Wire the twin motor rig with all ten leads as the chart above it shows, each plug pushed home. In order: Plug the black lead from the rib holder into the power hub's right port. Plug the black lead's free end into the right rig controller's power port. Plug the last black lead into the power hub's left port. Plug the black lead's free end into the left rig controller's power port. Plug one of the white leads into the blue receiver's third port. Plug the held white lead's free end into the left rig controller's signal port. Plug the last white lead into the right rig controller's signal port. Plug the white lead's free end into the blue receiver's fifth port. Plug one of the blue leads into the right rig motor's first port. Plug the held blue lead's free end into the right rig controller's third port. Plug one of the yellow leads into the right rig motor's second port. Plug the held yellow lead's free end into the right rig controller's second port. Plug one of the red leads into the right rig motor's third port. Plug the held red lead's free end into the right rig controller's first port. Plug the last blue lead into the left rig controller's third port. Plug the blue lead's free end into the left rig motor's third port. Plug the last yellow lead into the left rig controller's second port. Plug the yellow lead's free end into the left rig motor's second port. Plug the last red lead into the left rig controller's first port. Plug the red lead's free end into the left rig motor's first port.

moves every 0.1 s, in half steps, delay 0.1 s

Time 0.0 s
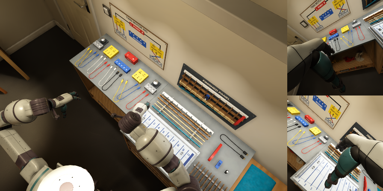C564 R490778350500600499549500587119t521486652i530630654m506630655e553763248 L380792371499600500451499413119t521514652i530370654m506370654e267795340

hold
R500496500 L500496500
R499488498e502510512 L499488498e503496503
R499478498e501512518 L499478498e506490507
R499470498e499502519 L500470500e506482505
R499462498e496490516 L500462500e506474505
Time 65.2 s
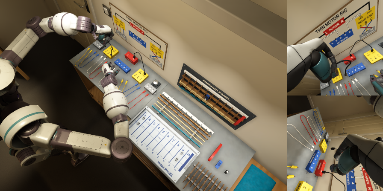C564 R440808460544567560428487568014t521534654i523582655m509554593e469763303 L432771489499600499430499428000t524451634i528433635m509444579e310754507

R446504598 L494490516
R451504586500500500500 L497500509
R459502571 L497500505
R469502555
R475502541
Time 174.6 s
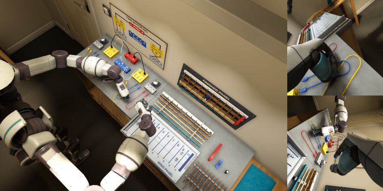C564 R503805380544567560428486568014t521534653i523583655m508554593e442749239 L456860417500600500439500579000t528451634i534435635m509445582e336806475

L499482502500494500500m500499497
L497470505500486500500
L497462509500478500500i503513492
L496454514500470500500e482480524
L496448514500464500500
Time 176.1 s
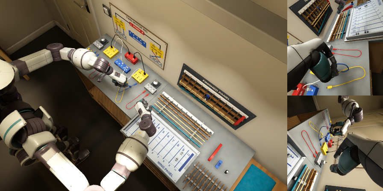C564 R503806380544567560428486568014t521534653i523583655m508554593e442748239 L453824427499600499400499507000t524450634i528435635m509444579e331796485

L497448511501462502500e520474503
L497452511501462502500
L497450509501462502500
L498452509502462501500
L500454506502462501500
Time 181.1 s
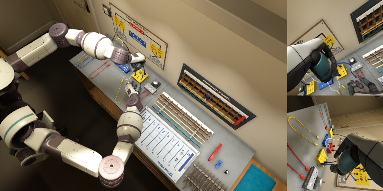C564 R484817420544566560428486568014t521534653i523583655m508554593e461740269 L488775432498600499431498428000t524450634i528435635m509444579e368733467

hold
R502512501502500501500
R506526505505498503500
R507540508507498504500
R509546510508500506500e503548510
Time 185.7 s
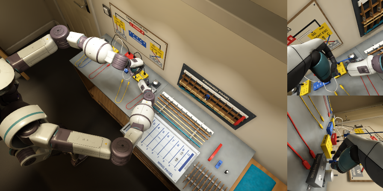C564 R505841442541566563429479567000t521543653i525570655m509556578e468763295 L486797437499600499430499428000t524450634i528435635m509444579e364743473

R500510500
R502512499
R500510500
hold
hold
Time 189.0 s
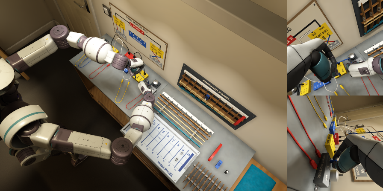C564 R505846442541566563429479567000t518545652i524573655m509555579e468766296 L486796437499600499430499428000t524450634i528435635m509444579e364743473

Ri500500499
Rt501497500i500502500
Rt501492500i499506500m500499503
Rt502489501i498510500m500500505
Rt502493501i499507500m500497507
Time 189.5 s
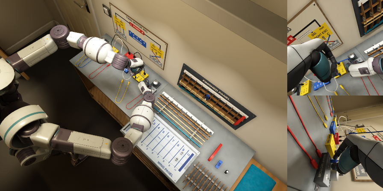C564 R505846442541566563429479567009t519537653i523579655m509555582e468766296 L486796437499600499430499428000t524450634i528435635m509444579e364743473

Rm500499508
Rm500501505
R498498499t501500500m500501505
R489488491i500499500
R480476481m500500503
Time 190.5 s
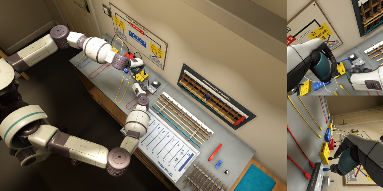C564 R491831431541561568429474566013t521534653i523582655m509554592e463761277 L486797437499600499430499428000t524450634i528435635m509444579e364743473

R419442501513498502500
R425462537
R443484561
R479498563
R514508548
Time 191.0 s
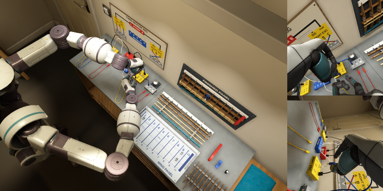C564 R475822440540558572429470564013t521534653i523582655m509554592e464761279 L486796438499600499430499428000t524450634i528435635m509444579e364743473

R526512532
R521510521502500499500
R512506511
hold
hold
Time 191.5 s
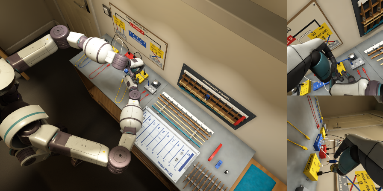C564 R480824445540557572429470563013t521534653i523582655m509554592e465764284 L486796437499600499430499428000t524450634i528435635m509444579e364743473

hold
R501500502t500502500i500499500
Rt500505500i500495500
hold
Rt500504500i500495500
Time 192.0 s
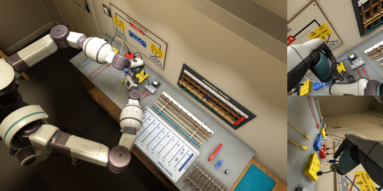C564 R480824446540557572429470563008t521538653i523578655m509554592e465764285 L486797437499600499430499428000t524450634i528435635m509444579e364743473

R500500500t500504500i501495500
Rt500504500i501495500
Rt500504500i501495500
Rt500504500i500495500
Rt500501500i500499500
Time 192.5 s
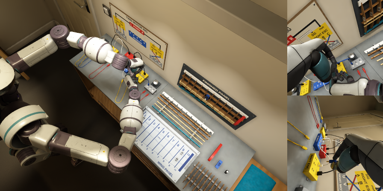C564 R480824446540557572429470563000t521542654i524572655m509554592e465764285 L486797437499600499430499428000t524450634i528435635m509444579e364743473

Rt500504498i500496498m500500499
Rt501508497i502492497m500500496
Rt501510497i502490497
Rm500500496
Ri501491497m500500496 Lt502491494i502507495m500501503
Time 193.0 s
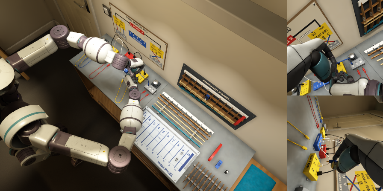C564 R480824446540557572429470563000t522543653i525571655m509554588e465764285 L486797437499600499430499428000t524450634i528435635m509444579e364743473

Rt501510497m500500496 Lt501502497i500496498m500502509
Rm500500496 Lt500509499i498489500m500500510
Lt500511500i498488501m500500508
Rm500500496 Lm500500506
Lt500504501i500497500
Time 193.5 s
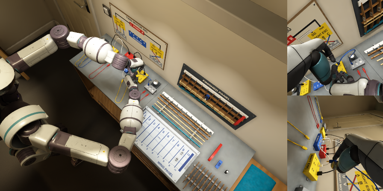C564 R480824446540557572429470563000t521544653i524571655m509554583e465764285 L486797437499600499430499428006t524460633i526423636m509445590e364743473

hold
Rm500501498
hold
L500498500
L499484502
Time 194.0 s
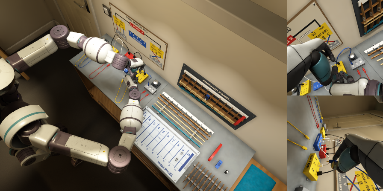C564 R480824446540557572429470563000t521544653i524571655m509555580e465764285 L486796437499600499430499428007t524461633i527422635m509446592e364743473

R502502501 L495468504
R509510510494500500500 L487450506500502500500
R515522521489500499500 L479442506500508500500
R525534534482502497500 L465448508500520500500e466472533
R532550538477502494500 L454462507500530500500e451480546
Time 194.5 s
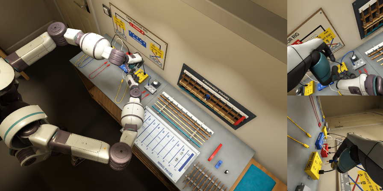C564 R483830449540562568429475565000t521544653i524571655m509555579e468759293 L481784439499600499425499433007t524461633i527422635m509446592e359737477

R534544538482502495500 L450472507500534500500e446492550
R528542529 L449480503498536501500e445500548
R520534519496502499500 L450484500498536501500
R516526512 L451482498498536501500
R509514508 L450482500499536502500
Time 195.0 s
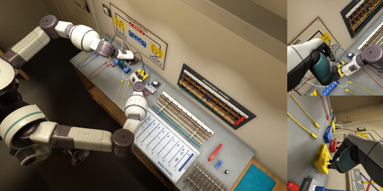C564 R490840456542566562429482568000t521544653i524571655m509555579e470758306 L468778439500600500408500461007t524461633i527422635m509446592e345736490

L449484503499536502500
L449484503498536501500e449502532
L451484502498536501500
L459486502498532501500
L467492502499524502500
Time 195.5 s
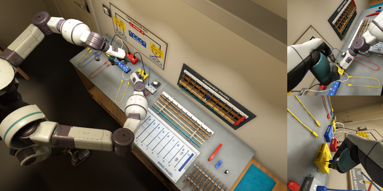C564 R490840457543566562429483568000t521544653i524571655m509555579e470758307 L455774440500600500400500492007t524461633i527422635m509446592e331738498

L483494499499514502500
L496498499
hold
hold
R501502502
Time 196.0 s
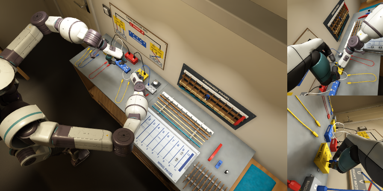C564 R490840457543566562429482568000t521544653i524571655m509555579e470758307 L453773440499600499400499498007t524461633i527422635m509446592e330738499

R501506502
R501508502
R500508500
R500510500 L500500500
R499514498
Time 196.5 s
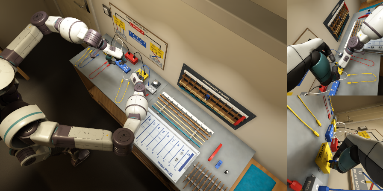C564 R490842457543566562429483568000t521544653i524571655m509555579e470760307 L453773440499600499400499498007t524461633i527422635m509446592e330738499

R499510498
hold
hold
hold
hold
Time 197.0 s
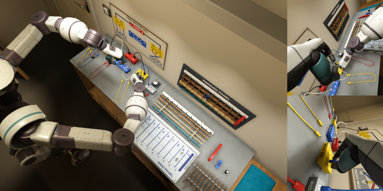C564 R490843457543566562429482568000t521544653i524571655m509555579e470761307 L453773440499600499400499498007t524461633i527422635m509446592e329738499

hold
R502504499t503518494i503481493m500500501
Rt505531487i506469485
R502504499t506538482i508462480
R502506499m500501499
R504506499
R504508499
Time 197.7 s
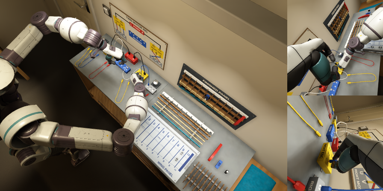C564 R490844457542566562429482568000t521546652i524571654m509556579e470762307 L453773440499600499400499498007t524461633i527422635m509446592e329738499

R505510496
R505516496
R507520496
R507522496
R507522496
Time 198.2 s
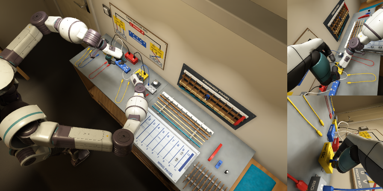C564 R490846457542566562429482568000t521546652i524571655m509556579e469764307 L452773440499600499400499498007t524461633i527422635m509446592e329738499

R509520495
R509520495
hold
R508520498t507534484m500500499
R504518499
R502510499t507535483
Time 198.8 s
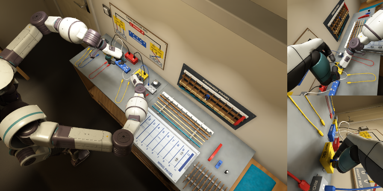C564 R490846457542566562429482568000t520547651i524571655m509556579e469765307 L452773440499600499400499498007t524461633i527422635m509446592e329738499

R502504499
R502502499
hold
hold
Rt505528488i506470486
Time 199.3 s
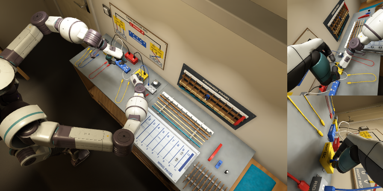C564 R490846457542566562429482568000t520547652i524571655m509556578e470763307 L453773440499600499400499498007t524461633i527422635m509446592e330738499

R502504499t502510497i502489497
Rt500499500i500501500
hold
Rt500499500
Ri500500499
Rt501497500i500502500
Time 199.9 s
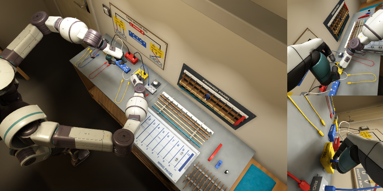C564 R490846457543566562429482568000t519544652i524574655m509556578e470763307 L453773440499600499400499498007t524461633i527422635m509446592e329738499

Rt501492500i499506499m500498503
Rt502490501i499509500m500499505
Ri499506500m500499510
hold
Rm500500504
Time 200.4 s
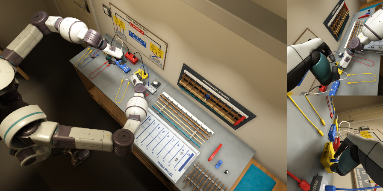C564 R490846457543566562429483568014t521535653i523582655m509554587e470763307 L453773440499600499400499498007t524461633i527422635m509446592e329738499

R498498499m500500503
R491488490
R481478479m499500503
R472464462m499500503
R467452445
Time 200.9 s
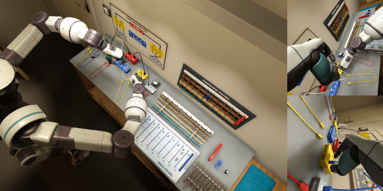C564 R487842453543566562429483568014t521534653i523582655m508554591e470759302 L453773440499600499400499498007t524461633i527422635m509446592e329738499

R470444428
R476444413
R492446404
R510450401498498501500
R529456402e469456411
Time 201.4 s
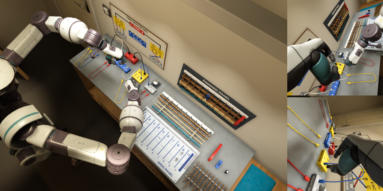C564 R483827429543566562429483568014t521534653i523582655m508554592e465746278 L453773440499600499400499498007t524461633i527422635m509446592e329738499

R540460403e465470417 L500502500
R546464403498500499500 L500516494500504500500
R549460404 L502528487499508498500
R545472401e455518420 L499566477500510500500
R551462405e454524422 L500570473500514500500
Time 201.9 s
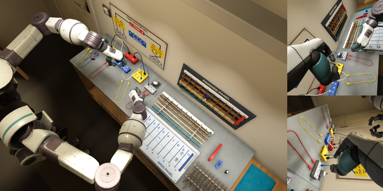C564 R494817404543566561428484568014t521534653i523582655m508554592e454743256 L453779437500600499400500503007t524461633i527422635m509446592e330742499

R552462403498500499500 L500584466501518502500e508546498
R549458406 L502590464500522500500e505546496
R541466415 L501596462500522500500e507554494
R536472426498500499500 L499602463498522501500e508560491
R531476445 L501598462500522500500e509558489
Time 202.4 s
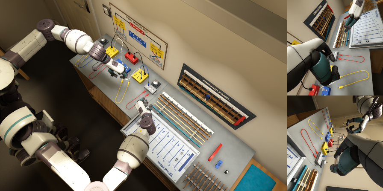C564 R506808380544566561428486568014t522534653i523582655m508554592e443747240 L453804427499600499402499522007t524461633i527422635m509446592e332756497

R523484460 L501600462500522500500e511558486
R512492478 L501600462500522500500e510556484
L502598464499520498500e509554483
L500600466499518498500e507556483
L500600473498514501500e507556481
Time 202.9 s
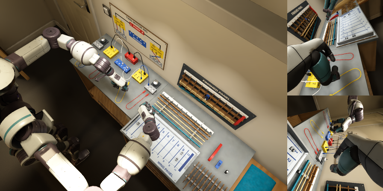C564 R509805375544566560428486568014t522534653i523582655m508554592e441748238 L453830417499600500408499540007t524461633i527422635m509446592e335771493

L499592484498510501500e504550484
L500576494e498540488
R500502500 L499560498
L500536500
L500520500
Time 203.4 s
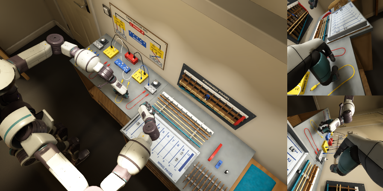C564 R509805375544566560428486568014t522534653i523582655m508554592e441748238 L453849415499600499410499544007t524461633i527422635m509446592e335781490

hold
hold
L500500500
L500502500
L498516501
L498530499502500499500
